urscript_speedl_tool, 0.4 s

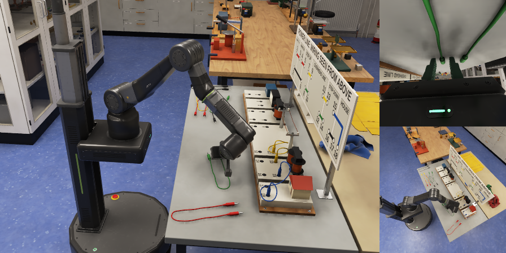R 146 839 1260, -10 67 74, -99 0 -13, 29. Base. Camera 854, 1 49 87, 100 -2 0

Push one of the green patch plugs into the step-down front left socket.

speedl(in_tool([-0.001, 0.000, 0.001, 0.00, 0.01, 0.01]), a=5)
rq_move(255)
set_base([0.000, 0.000, 0.000])
